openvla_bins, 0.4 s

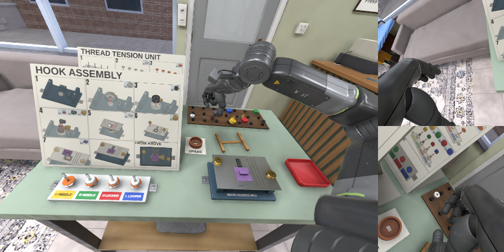R 80 -52 511, -8 77 64, -46 -59 66, 16, tips 17 25 107, 17 69 108, 6 44 74, -10 40 66, -21 39 60. L -496 26 69, -8 76 64, 48 59 -65, 96, tips 15 12 123, 21 -106 124, 4 -106 125, -13 -107 122, -28 -104 102. Base. Head -29 32. Camera 416, 8 -76 -64

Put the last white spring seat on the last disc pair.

101 115 211 131 111 113 43 128 128 128 128 128 128 128 128 128 128 128 128 128 128 128 128 128 129 128 128 128 255 128 128 128 128 128 128 128 128 128 128 128 128 128 128 128 128 128 128 128 128
